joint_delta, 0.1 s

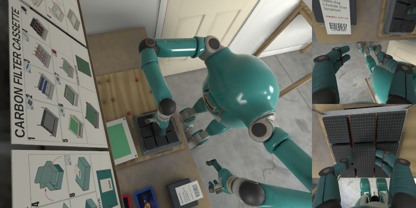R joints 119 45 -77 105 -85 86 4, 462 -2 82, 5 4 -100, -13 -99 -5, 49, tips 0 -33 146, 12 33 146, -12 33 147. L joints 63 119 -22 123 -45 77 -64, 367 297 186, -1 -33 -94, -14 -94 33, 67, tips 0 43 145, 12 -42 147, -12 -42 147. Torso joints 374. Base. Camera 691 205 1004, -27 -32 -91, -90 42 11

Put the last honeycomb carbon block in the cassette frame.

R499488496478510510488485t500513497i500489498m500490498 L500500500500500500500499t500500500i500500500m500500500
